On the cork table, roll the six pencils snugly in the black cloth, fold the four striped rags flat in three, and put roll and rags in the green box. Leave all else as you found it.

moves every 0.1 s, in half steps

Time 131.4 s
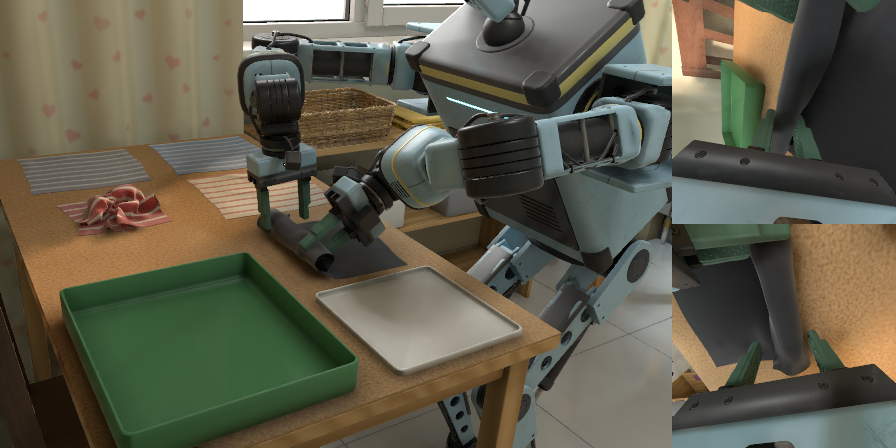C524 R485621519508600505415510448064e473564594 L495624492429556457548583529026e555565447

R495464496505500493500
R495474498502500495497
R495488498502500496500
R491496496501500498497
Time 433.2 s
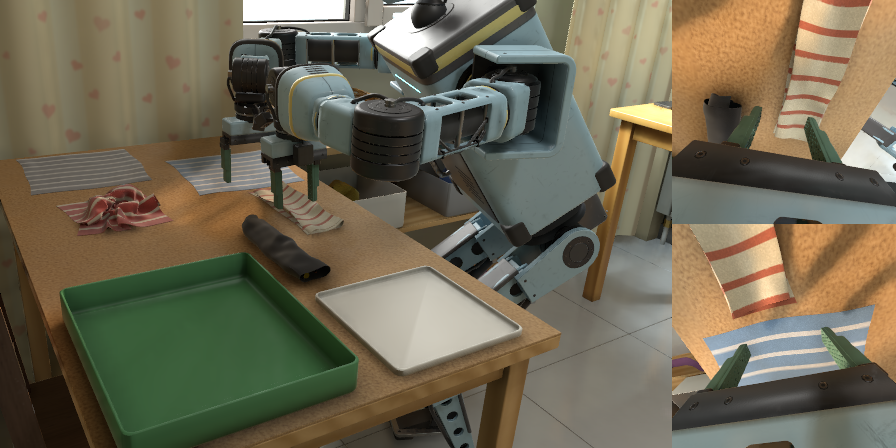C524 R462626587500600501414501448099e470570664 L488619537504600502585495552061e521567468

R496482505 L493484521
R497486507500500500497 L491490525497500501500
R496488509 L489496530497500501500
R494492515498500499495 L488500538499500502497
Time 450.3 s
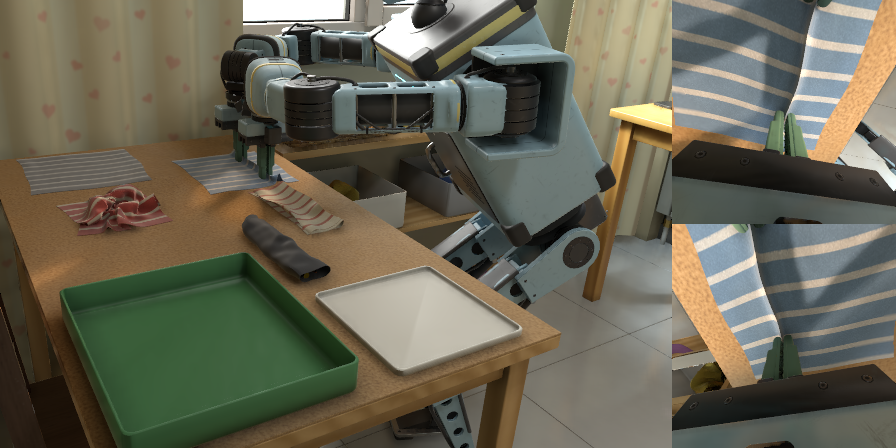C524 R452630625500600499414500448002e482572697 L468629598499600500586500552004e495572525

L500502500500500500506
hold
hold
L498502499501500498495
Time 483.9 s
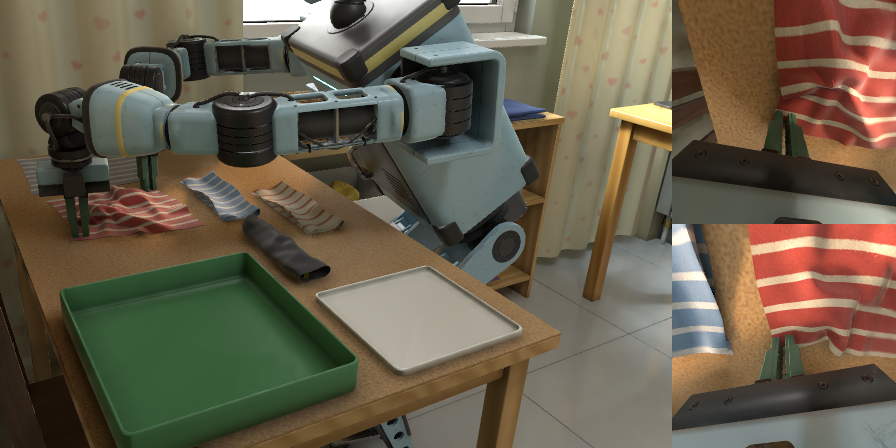C524 R412630571500600500430501428006e418576648 L396629512500600500594500535006e470573493

R514506513502516501500 L501504483499488497500
R511506514503516499500 L500504485498488499500
R512506512501516498500 L500506485500490500500
R512506512501514498500 L501506487500490500500
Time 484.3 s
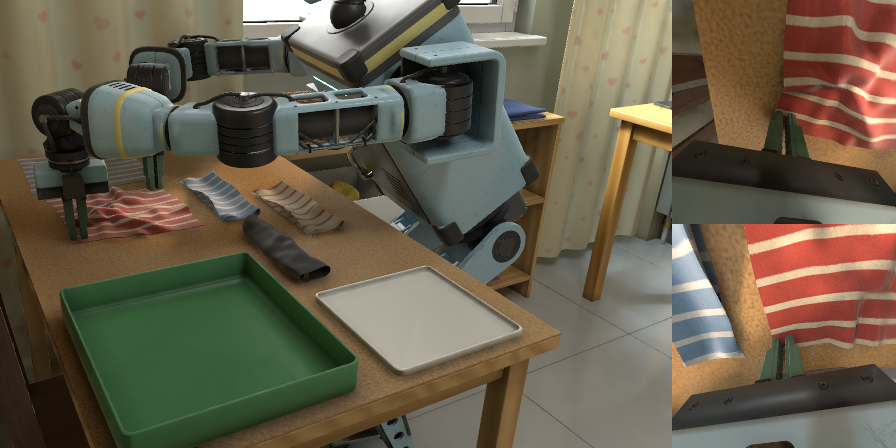C524 R414630573500600501423500436006e419576651 L396629509500600500591500542006e470573493

R510506511501512498500 L502506486498490499500
R509506508501512498500 L501506487498492499500
R508506508501510498500 L501506487498494499500
R506506507503506499500 L500506489500496500500
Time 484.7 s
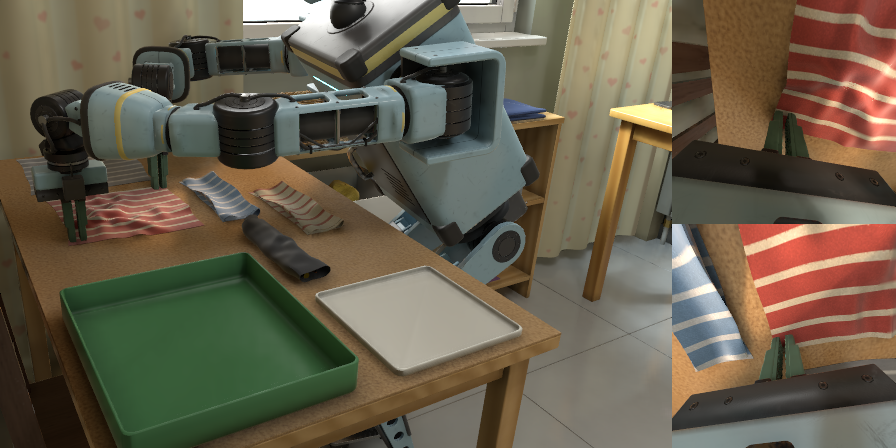C524 R416630575500600500417500444006e419576652 L396629507500600500588500547006e471573492

L500506491500496500500
hold
hold
hold
R504494502 L502494496
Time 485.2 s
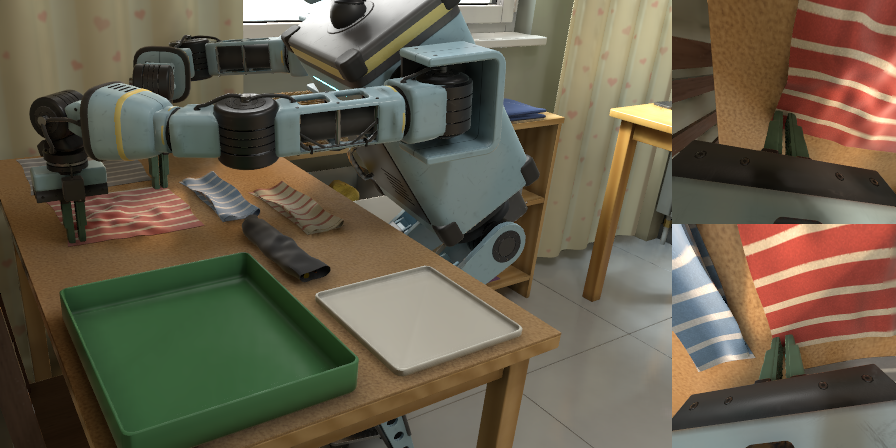C524 R416630575500600501417501445006e419576652 L396629507500600500587500548006e471573492

R504482502 L502484496
R500474500 L498476499
R500476500500502500504 L501474503500500500504
R499478497 L509474508
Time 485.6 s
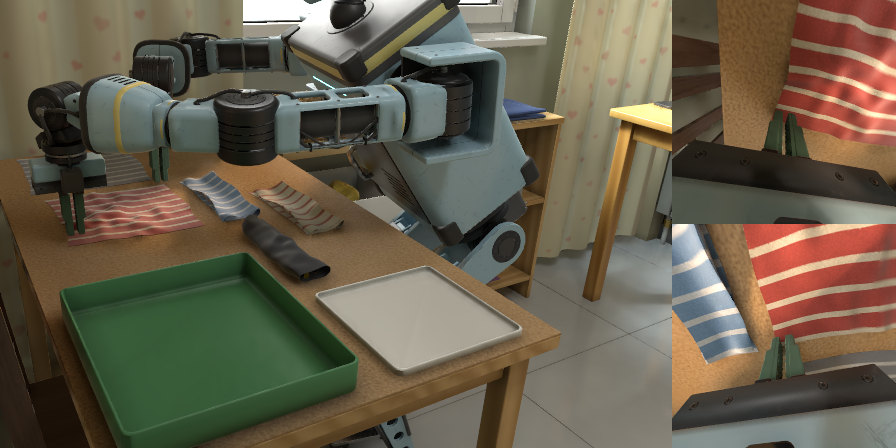C524 R416626575500600501417501445006e419574652 L396625506500600500587500549006e471571491

R497480492500500500508 L520476513500500500508
R493480486 L532476523
R492482483500500500507 L541476531498500499507
R491486481 L546482535
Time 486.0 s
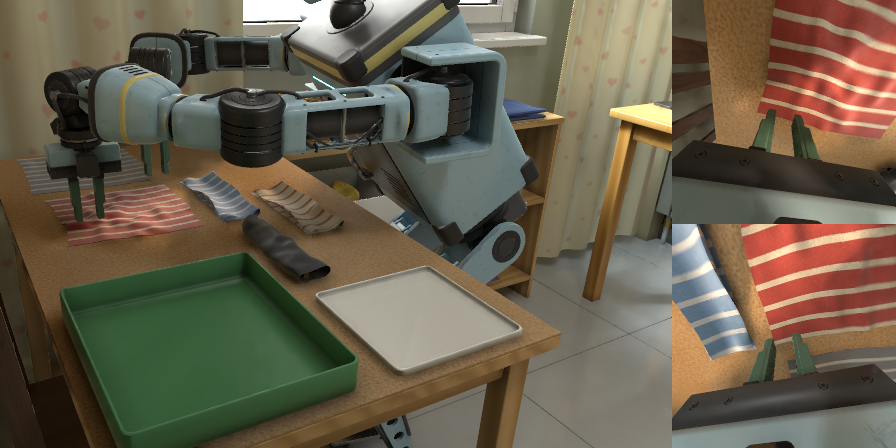C524 R415621573500600501416501445025e418573650 L402619511500600499587500549025e474570485

R490492478500500500505 L546488535501500498506
R490498478 L540496533e514500478
R488502477500500500505 L538502532500498500505e510498482
R486504477500502500500 L538508532500498500500
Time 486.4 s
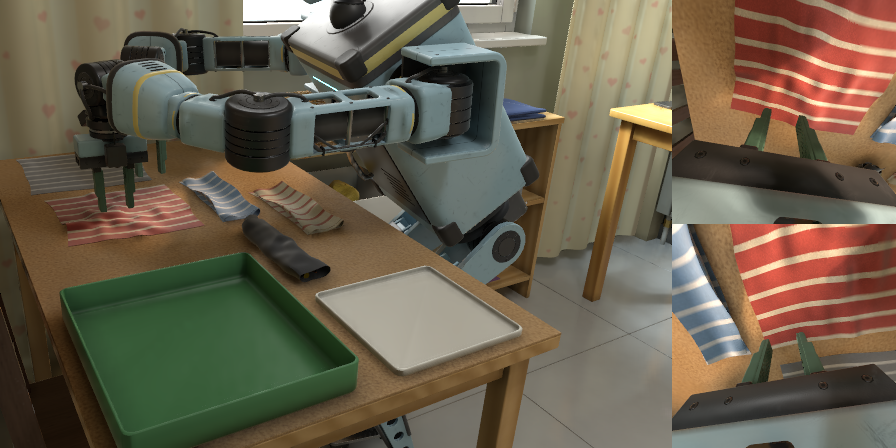C524 R413620569501600501416501445035e418572645 L410618518500600499587500549036e477570480

R487506475498502499504 L538510532501498498504
R488508473498502499500 L538512534501498498500
R488508473500504500503 L537512531500498500503
R489508476 L534512528500496500500
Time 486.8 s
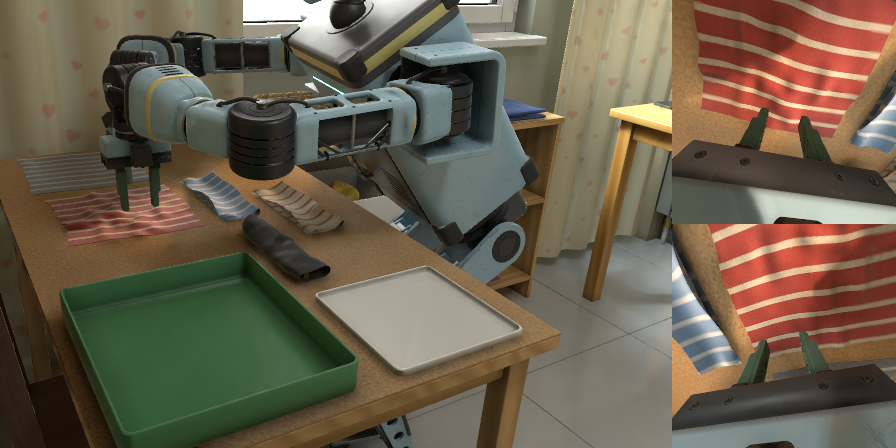C524 R410622563501600501415501447042e418573639 L420620526500600499586500551043e478572477

R489508480500502500500 L527510523
R491506485 L518508519
R495504491 L512506512
R498502495499502502500
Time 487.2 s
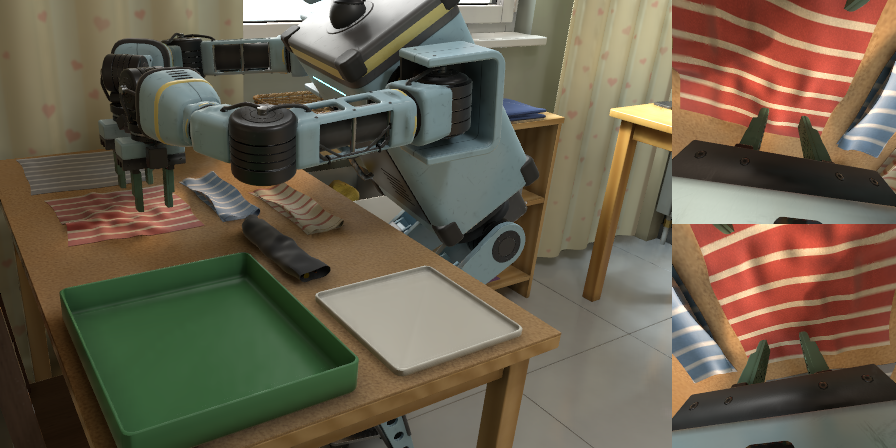C524 R408623559501600501415501448042e418573635 L424622530500600499586500552043e479574477

L502502501
hold
hold
hold
R497510501 L499508502
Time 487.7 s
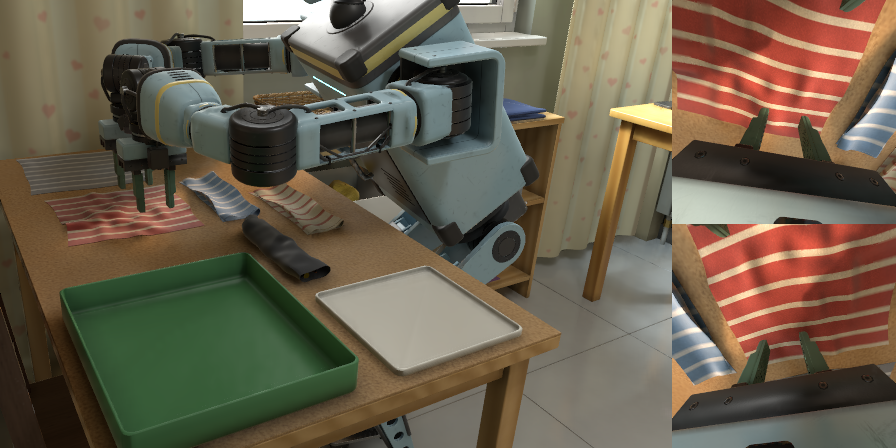C524 R408623559500600500414501449042e418573635 L424622530500600499586500552043e479574477

R497518501 L499516502
R497522501 L499520502
R498518499 L497518501502498501500
R498514499 L499514502
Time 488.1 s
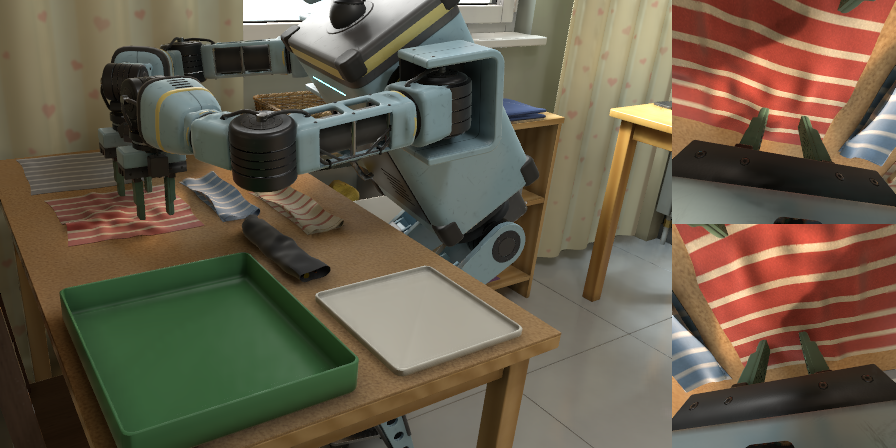C524 R408627559501600501414501449042e418576635 L424626531500600500585500552043e479576477

R498512499 L500510500
R500508500 L500508500
R500506500
Re499494502 L500502500
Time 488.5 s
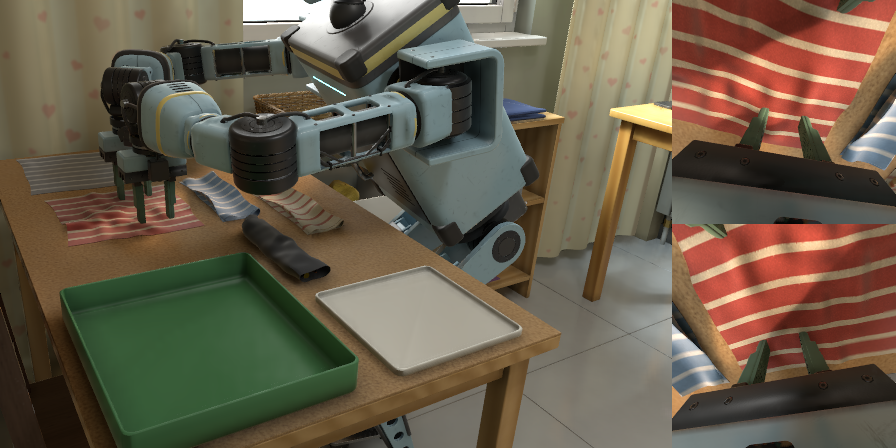C524 R407629559500600501414501449042e418576635 L424628531500600500585500552043e479577477

Le497492501
hold
hold
hold
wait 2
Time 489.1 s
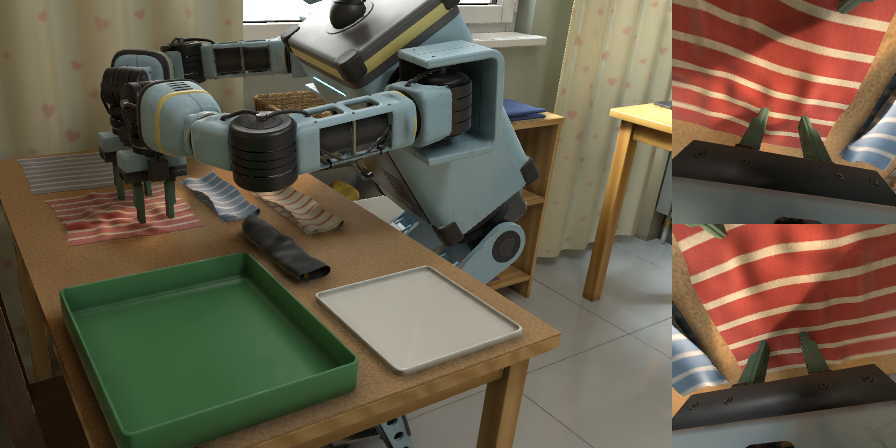C524 R407629559500600501414501449042e418576635 L424628531500600500585500552043e479576477

R500504500 L500504500
R500508500 L500510500
R500510500 L500512500
R500510500 L500508500
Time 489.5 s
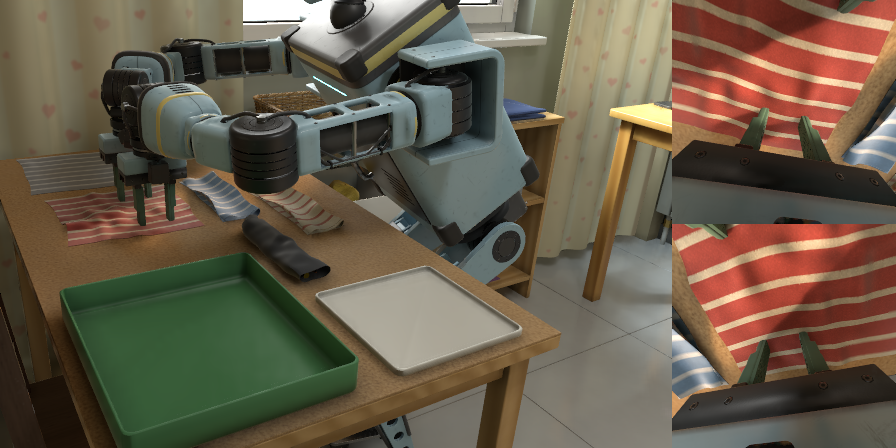C524 R407630559500600500414500449042e418576635 L424629531500600500585500552043e479577477

L500508500
hold
hold
R500508500
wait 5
R500508500499500497497 L500508500500502500496
hold
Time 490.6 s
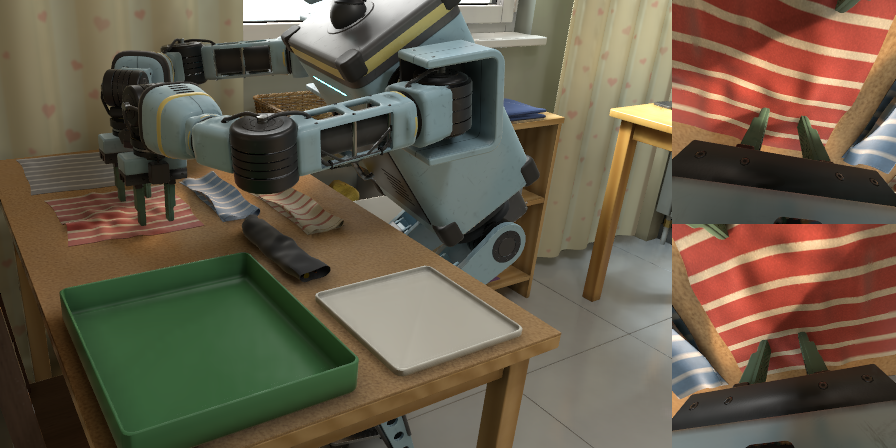C524 R407630559501600500414500449040e418576635 L424629531499600500586501552039e479577477

R500508500500500500497 L500506500
hold
R502508501501500498497 L500508500500500500495
hold
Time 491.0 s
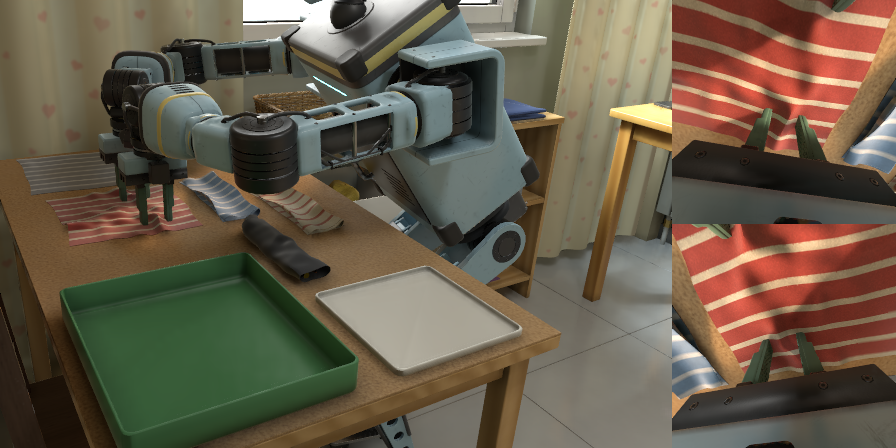C524 R407630559501600500414500449035e418576635 L424629531499600500586501552035e479577477

R500508500501500498497
hold
R499508502500500500497 L500506500499500497494
hold
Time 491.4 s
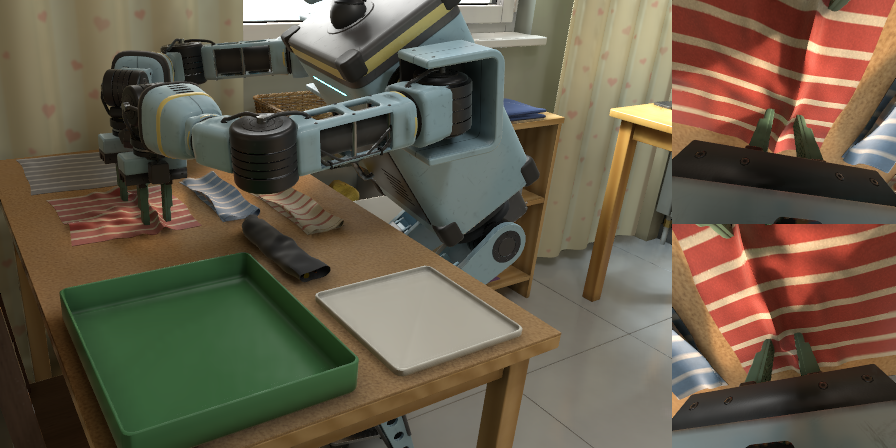C524 R407630559500600500414500449029e418576635 L424629531500600500586500552029e479577477

R501508503501500498497 L500508500500500500500
hold
R500508500501500498497 L500506500500500500495
hold
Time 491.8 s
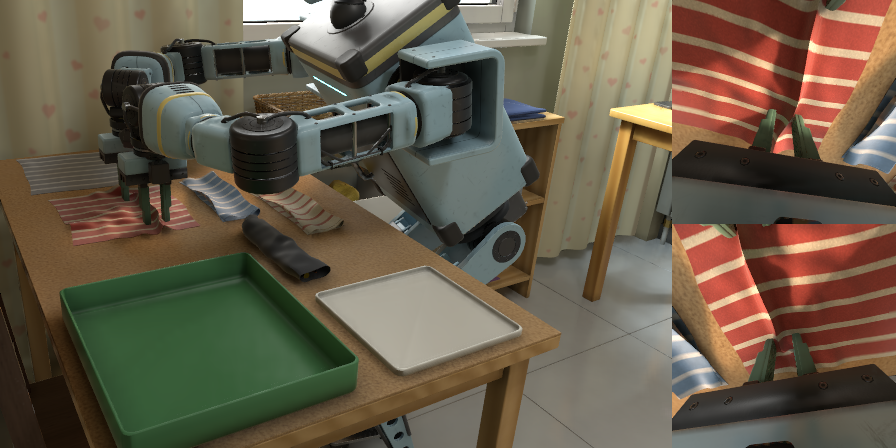C524 R407630559501600500414501449024e418576635 L424629531499600500586501552024e479577477

R501508503500500500497 L500508500
hold
R501508503501500498497 L500508500501500498494
hold
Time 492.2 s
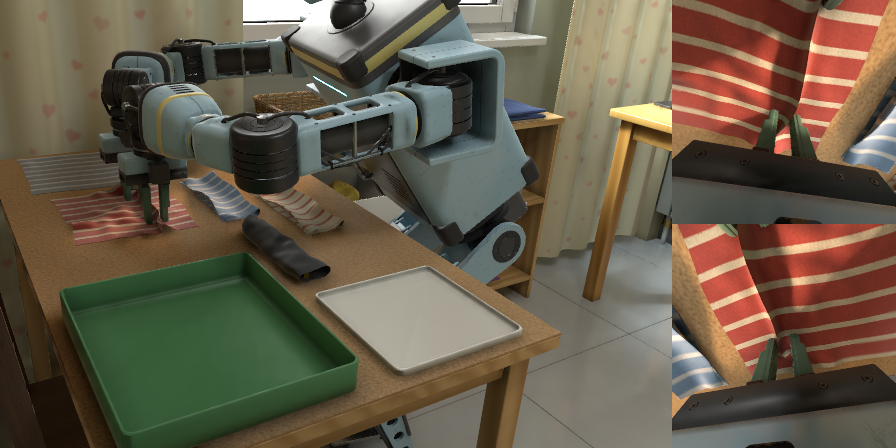C524 R408630559501600500414500449019e418576636 L424629531500600500586500552019e479577477

hold
R500510500 L501506498
R500508500502500501494 L501506498498500499495
L500508500
L500508500
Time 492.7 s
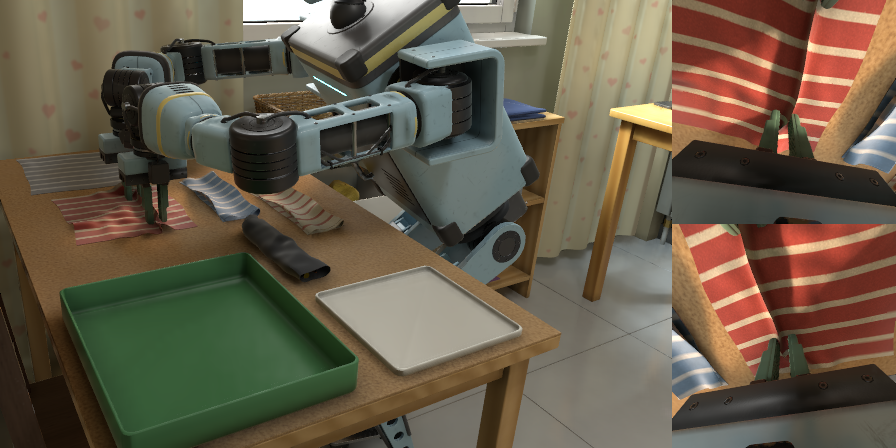C524 R407630559500600500414500449014e418576635 L424629531500600500586500552014e479577477

hold
R499508502501500498493 L500508500500500500493
R499508502501500498493 L500506500500500500493
hold
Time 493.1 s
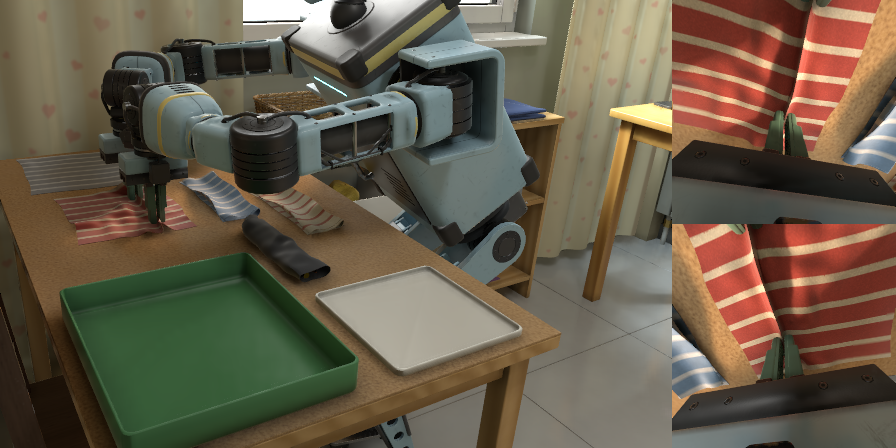C524 R408630559501600500414501449004e418576635 L424629531499600500586500552005e479577477

L499508497
hold
hold
hold
hold
R498510499
hold
hold
R497508501
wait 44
L499506497
hold
hold
hold
hold
R496494498 L497492497
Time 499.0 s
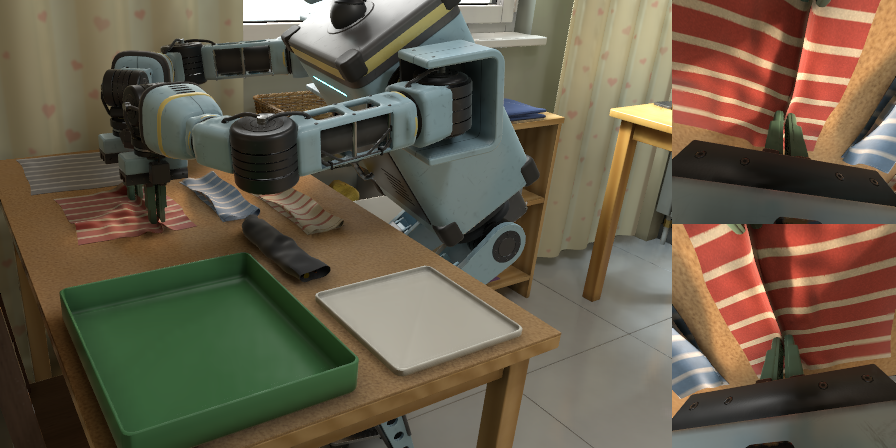C524 R408630559501600501414501449004e418576635 L424629531500600500586500552004e479577477

R495482498 L493480495
R495474498500500500495 L493472497500498500495
R496474498 L496474498
R499478497 L498478499500500500500
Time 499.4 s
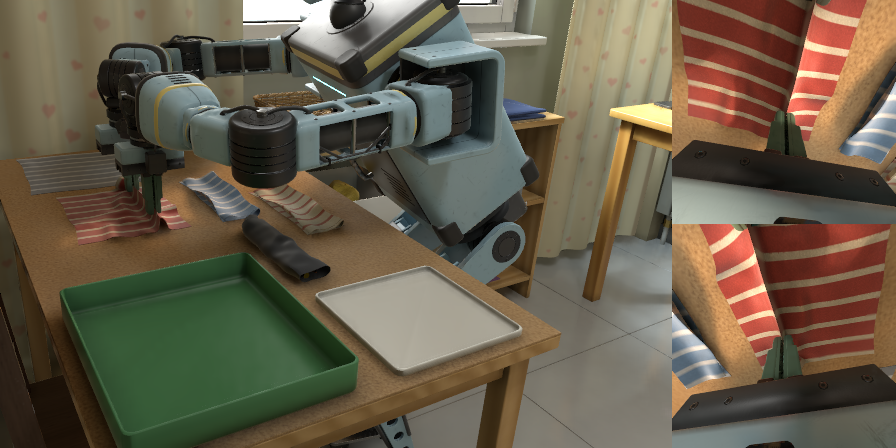C524 R406625558501600501414501449002e418574635 L423624530500600500585500552002e478575477

R499482497 L496482498
R498488499 L498488499
R498494499 L498494499
hold
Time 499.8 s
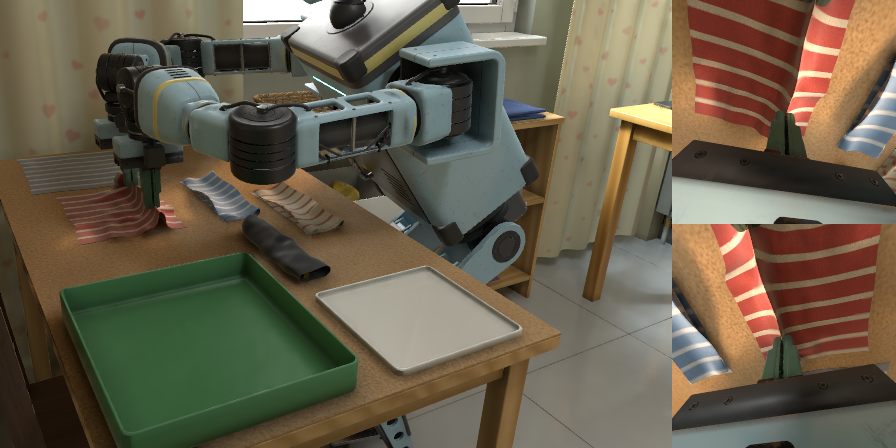C524 R406623558501600501414501449002e418573634 L423621530500600500585500552002e478573477

L500500500
R500500500
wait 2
R497480497 L497480497
R493460495 L494460493
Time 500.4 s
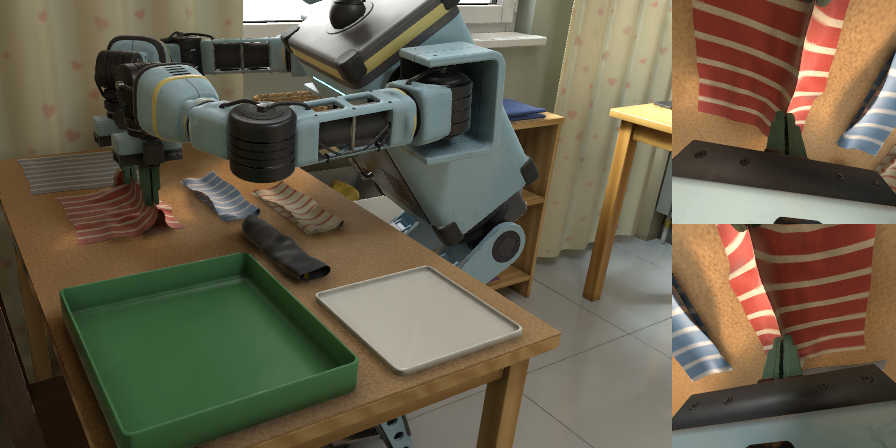C524 R406620558501600501414501449002e418572634 L422618529500600500585500552002e478573477

R494450493 L493452491
R495454491 L495456491
R496456489 L498458490
R499458488 L499458488e501472498
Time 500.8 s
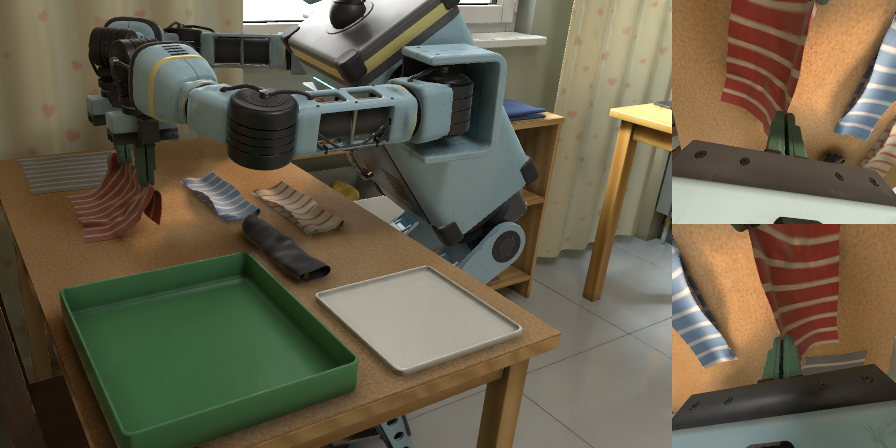C524 R405610556501600501414501449002e418567631 L421609527500600500585500552002e478568477

R501460487 L499460488e501472498
R501462487 L501462487
R504464486e504474491 L504464486
R507460484 L507462484e508466491
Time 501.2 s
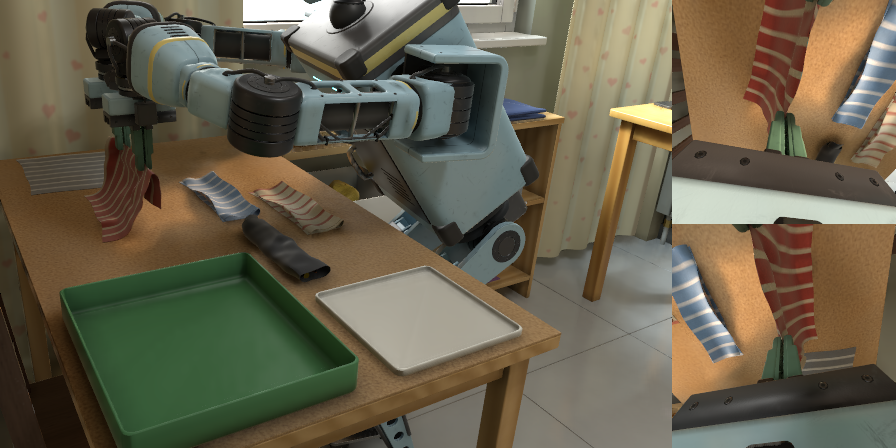C524 R405601553501600501414501449002e418562628 L422600525500600500585500552002e479562476

R511460481 L511462481e513460486
R512462477 L511460474e516464483
R514466473e509470475 L514464473e516474483
R515468470498498499500e510460476 L515468471e520470480
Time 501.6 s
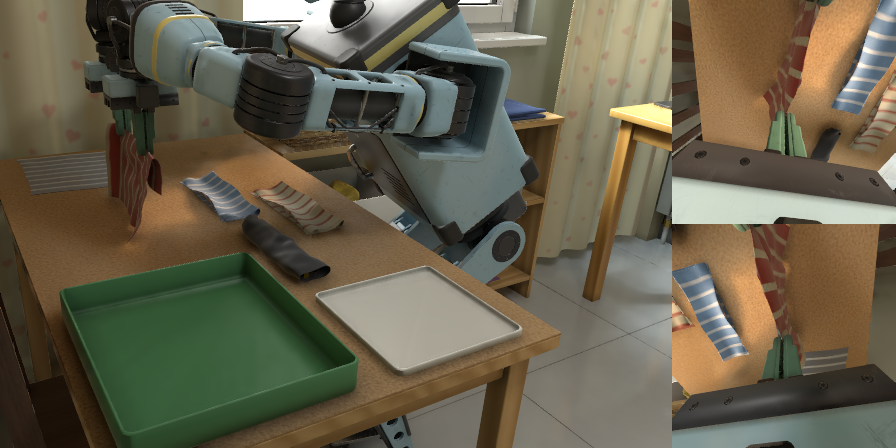C524 R408593547501600501414501449002e420556622 L425592519500600500585500552002e482555473

R518478469 L517480470e523474477
R518484469 L516484468
R519494467 L519492467
R522500466 L522500464
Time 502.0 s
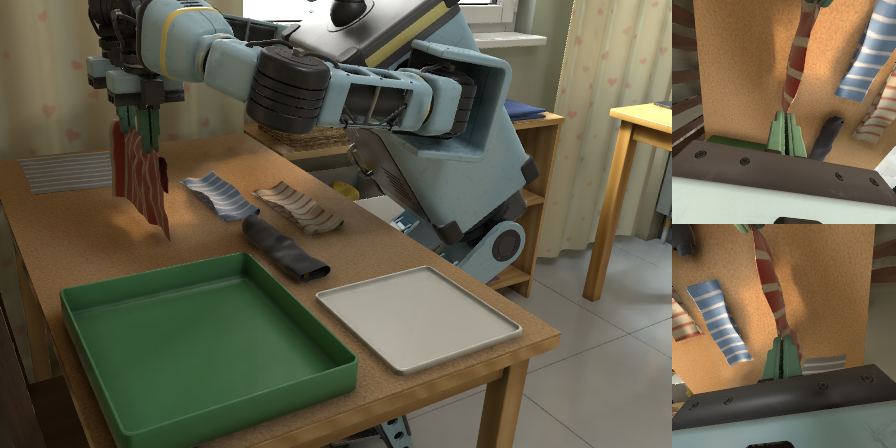C524 R412590540501600500414501448002e422552616 L429590512500600500585500552002e487552467

R526500461 L526500461
R527500457 L527500457
R529502454e508498477 L529500454e537498466
R532502453e517494455 L532502453
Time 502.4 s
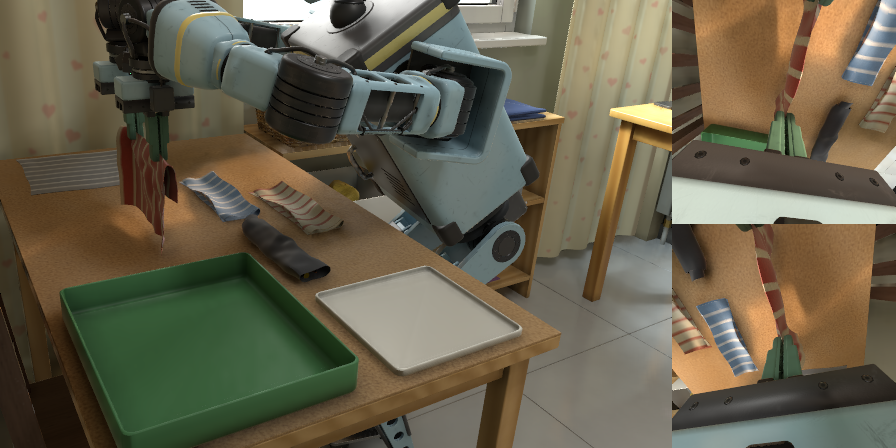C524 R417591532501600500414501448002e425551608 L434590504499600500585501552002e494552460

R531500455 L530500456501500498500
R527498457 L527500457
R525502463 L525502463
R521502468 L520502469
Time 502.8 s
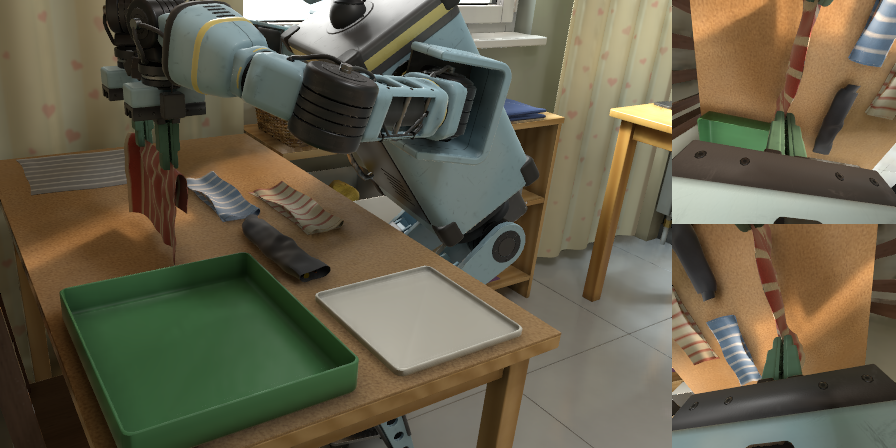C524 R423591523501600500414501448002e429551599 L440590495500600500585500552002e502553454

R514500478 L514500478
R508500486 L508500486
L505500493
R501500498
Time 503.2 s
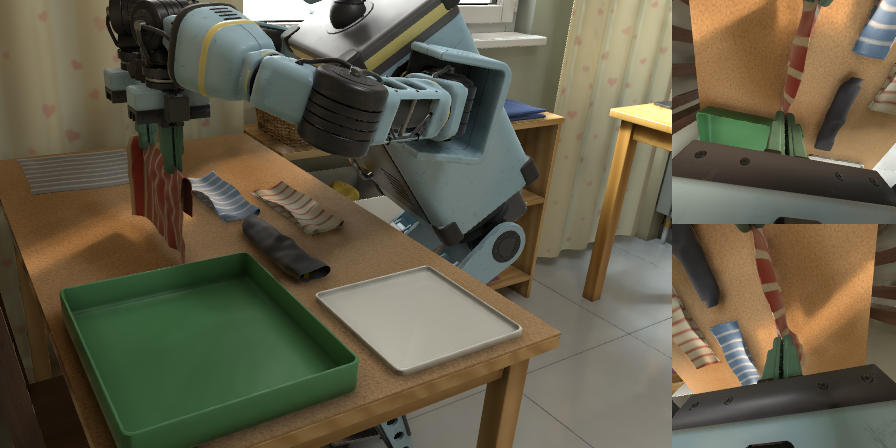C524 R426591520501600500414501448002e432551595 L442590492500600500585500552002e505554452

hold
L500500500500502500500
hold
hold
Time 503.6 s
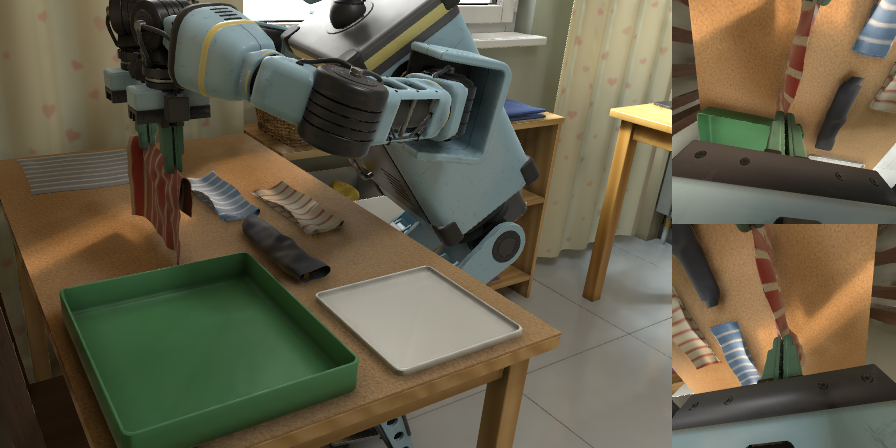C524 R426591520501600500414501448002e432551595 L442590491500600500586500551002e505554452

hold
R504510502 L503508503
R508520506 L507516505
R510524507 L508520506
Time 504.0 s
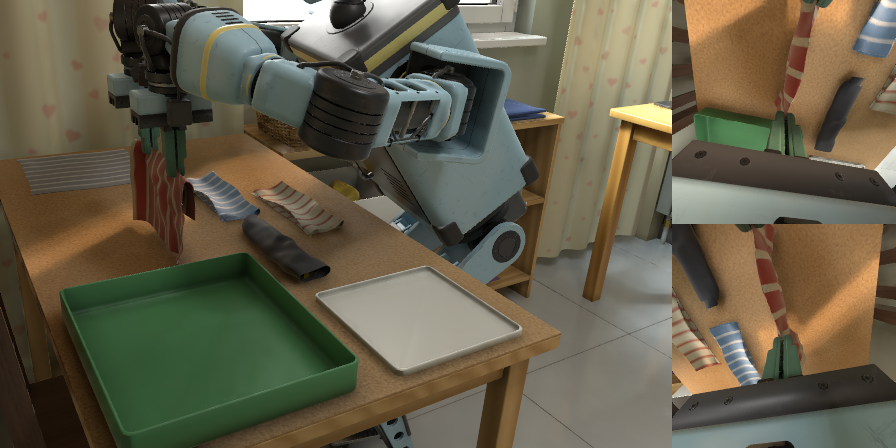C524 R427594520501600500414501448002e431552596 L443592492500600500586500551002e506555452

R510520507 L510520507
R514520508 L514520508
R516520509 L516520509
R518520510 L518520510
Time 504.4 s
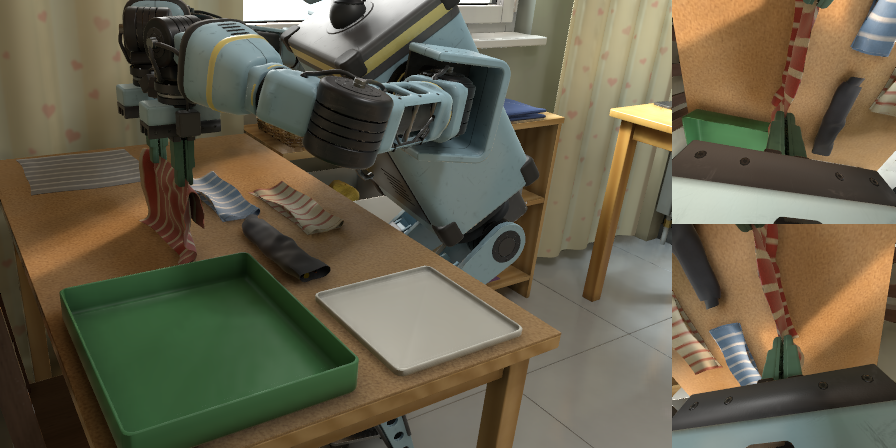C524 R430598522501600500414501448002e429555598 L446597494500600500586500551002e507557450

R517518512 L519520511
R519520512 L519520511
R521520511 L519520512e509502495
R523522512 L520522513
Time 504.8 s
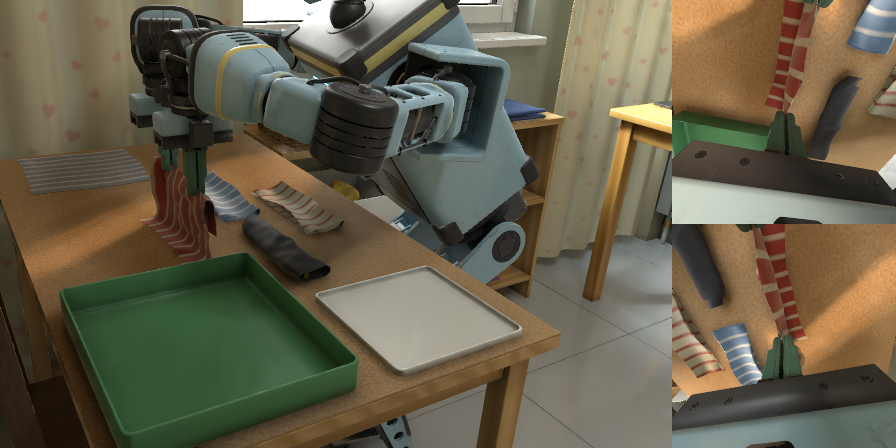C524 R434602525501600500414501448002e427558601 L450601497500600500586500551002e509559449

R522524514 L524524515
R524528515e493510512 L527528514
R524526515e493508510 L525526513
R522524514e494510508 L520524513
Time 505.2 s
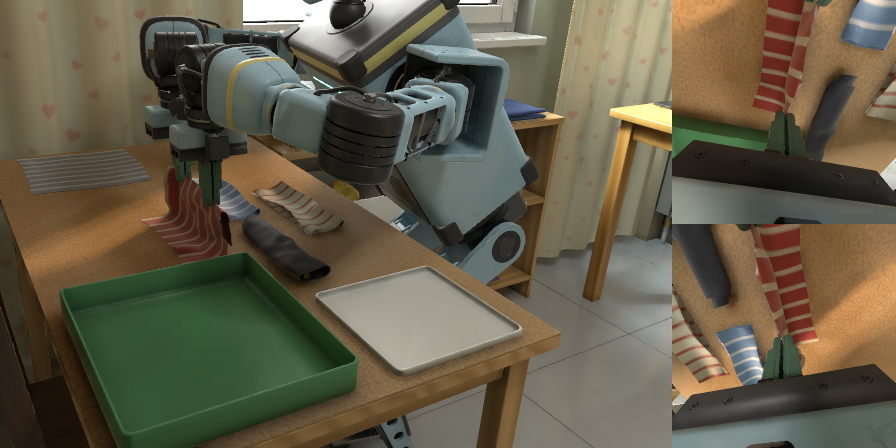C524 R439608528501600500414501448002e426560604 L456607500500600500586500551002e511561448

R519520511 L519520512
R516518509 L516518509
R512516507 L513516506
R508512506 L510514507
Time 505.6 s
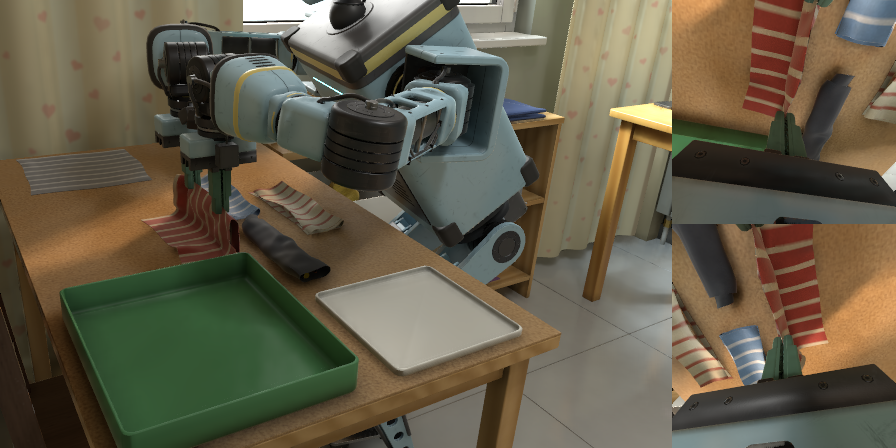C524 R443612530501600500414501448002e425562605 L459611502500600500586500551002e512563447

R508510506 L508510506
R507508503 L507508503
R504506502 L505506502
hold
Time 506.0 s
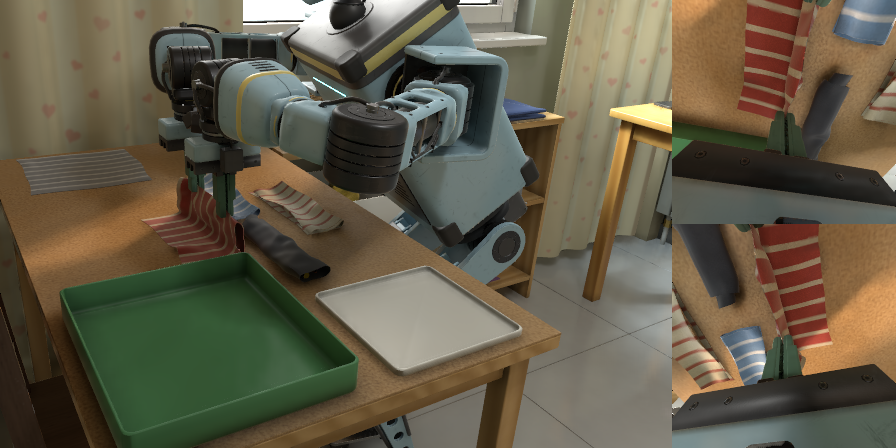C524 R444613531501600500414501448002e425563606 L460612502500600500586500551002e513564447

hold
hold
R495502498501500498500 L493502497501500498500
R488504493502500495500 L488504493502500495500
R485506489505500493500 L486506492503500493500
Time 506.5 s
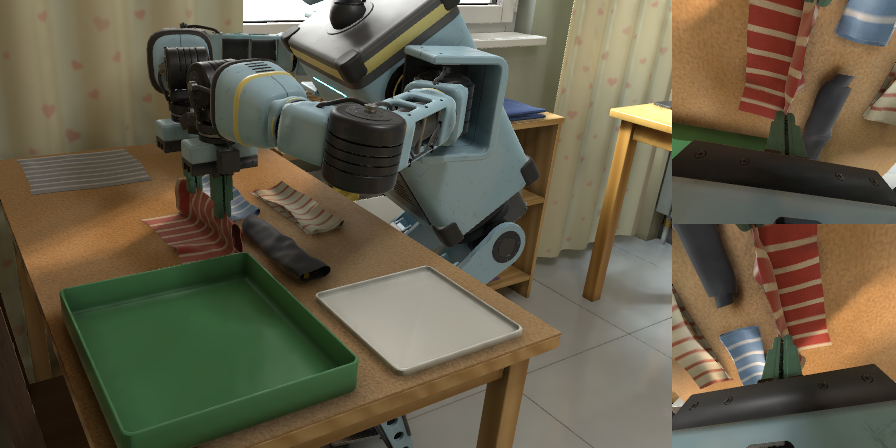C524 R442614530503600501415503448002e425564605 L459613502502600501586498552002e512564447

R485506489505500493500 L486506492505500493500
R484508491503500493500 L486506492505500493500
R484508491503500493500 L484508491505500493500
R484510491506500492500 L484510491504500491500e489498506
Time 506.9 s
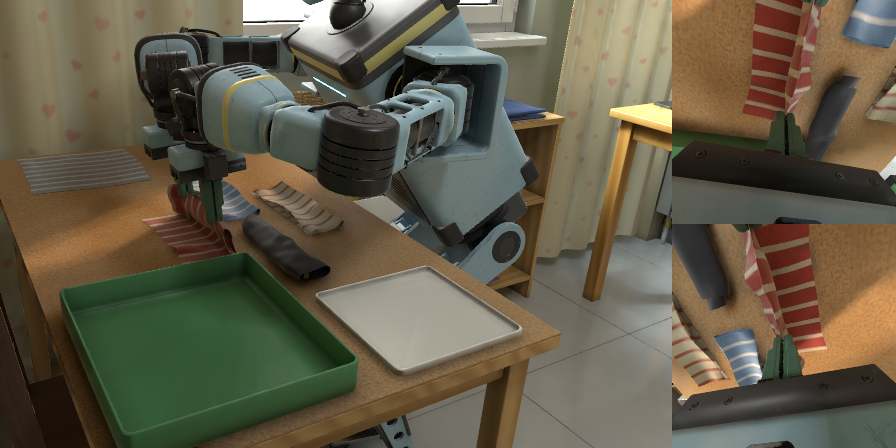C524 R439615528508600504415509448002e426566602 L456614500507600505585491551002e510566448

R484510491506500492500 L484510491504500491500
R484512491506500492500 L484510491506500492500
R484514491506498492500 L486514492506500492500
R484516491506498492500 L486516492506500492500
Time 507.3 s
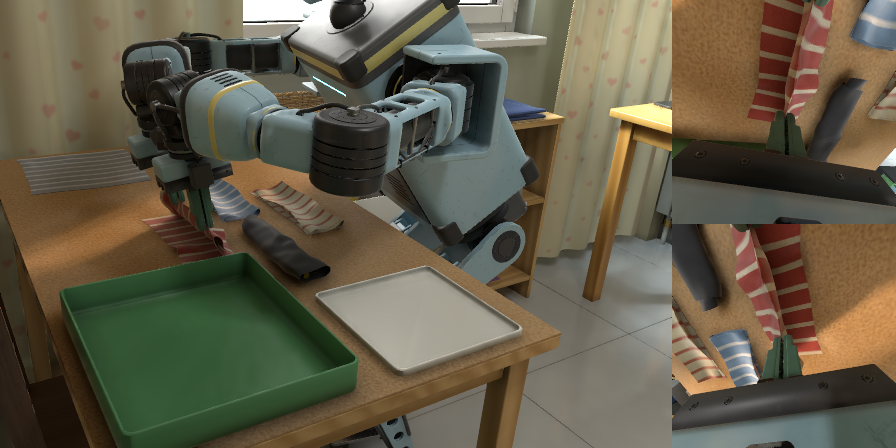C524 R436618526515598509416517449002e428568598 L452617498514599509585483551002e508566450

R485518489504500491500 L486518492506500492500
R486518492504500491500 L486518492506500492500
R488520493506500492500 L486518492504500491500
R488520493506500492500 L488520493504500491500
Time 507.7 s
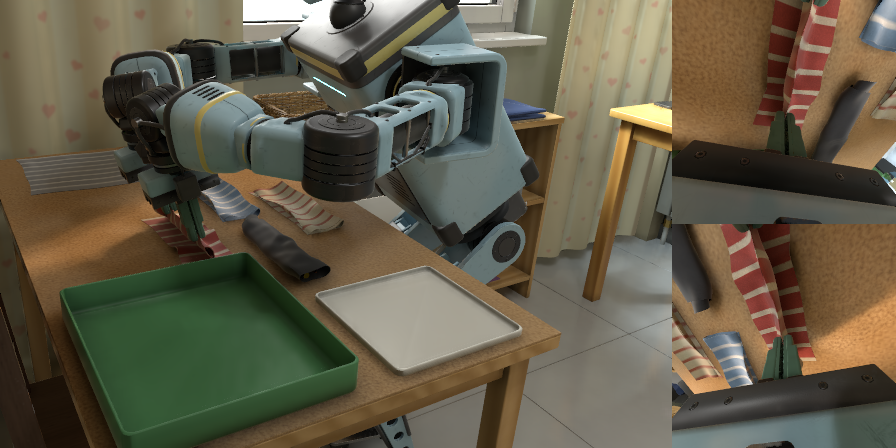C524 R433622524522597513417525449002e431570594 L449620496521597513583476550002e505569451

R490520493503500493500 L490520493505500493500
R493518497502500495500 L493516495504500495500
R495516498504500495500 L495514498502500495500
R496512498 L496512498502500495500
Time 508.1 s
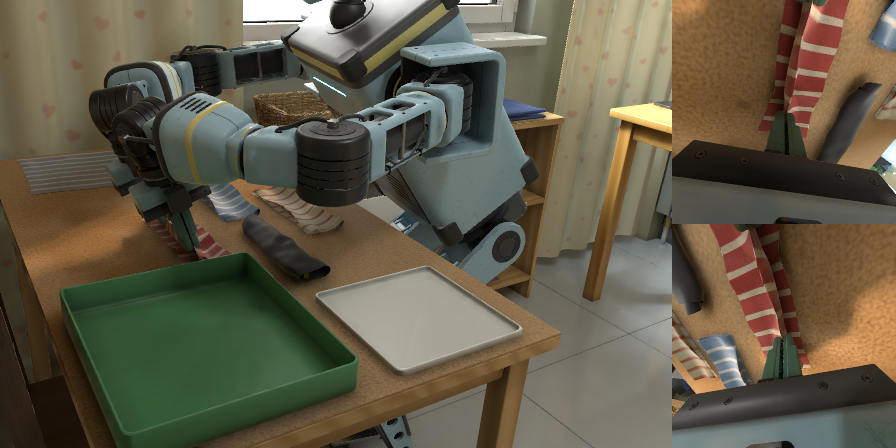C524 R431626523526595516419531450002e434573590 L448624495525596515582470549002e503571453

R498508499501500498500 L498510499502500496500
R498504499501500498500
hold
hold
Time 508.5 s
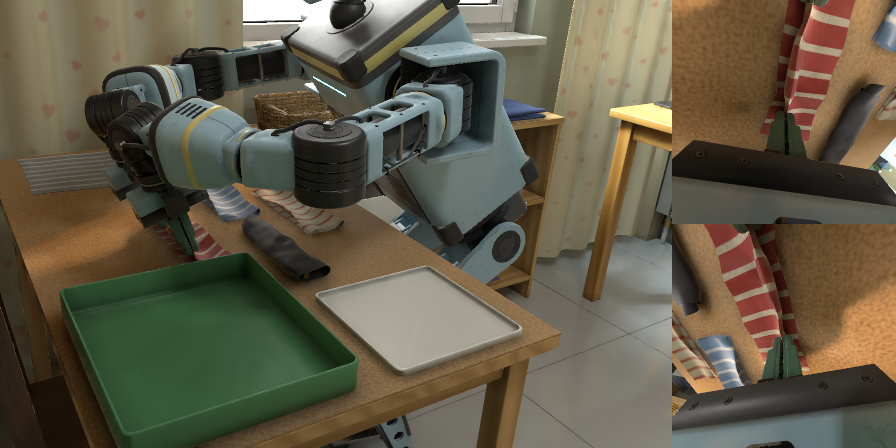C524 R431627523528595516419532450002e435573588 L447626495527595516581469549002e502572453

hold
L501500498
R499500502
L501500498
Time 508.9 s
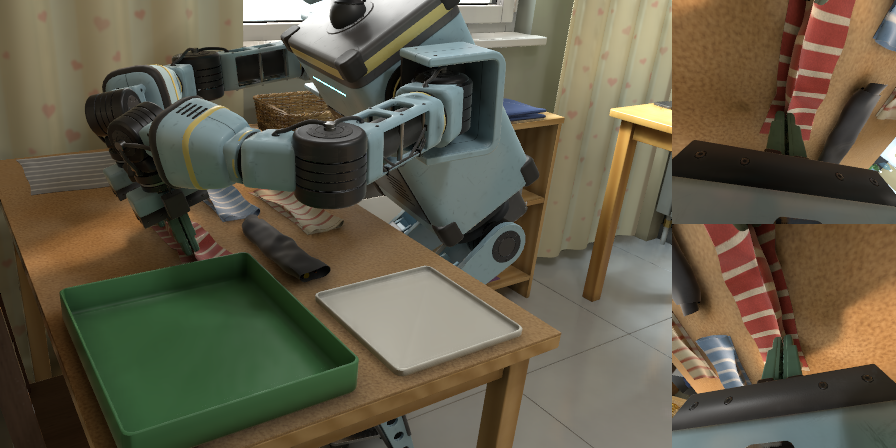C524 R430626523528595516419532450002e435573589 L447625494527595516581469549002e502572453

R499500502500500500510 L501500498500500500510
R499500502499500502505 L500498500500500500505
R499498502499500502506 L502496501499500502503
R500494500498500504500 L502494501498500505500
